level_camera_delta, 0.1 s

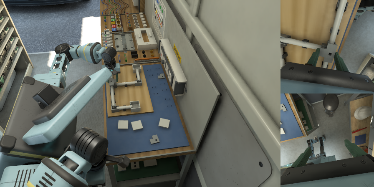R -123 670 267, 0 100 0, 14 0 -99, 110. L -176 927 1012, 1 100 0, -99 1 -15, 47. Base. Camera 1009, 0 72 69, 100 -1 0

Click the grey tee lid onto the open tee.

R500500500 L500503502500500500490 B500500500
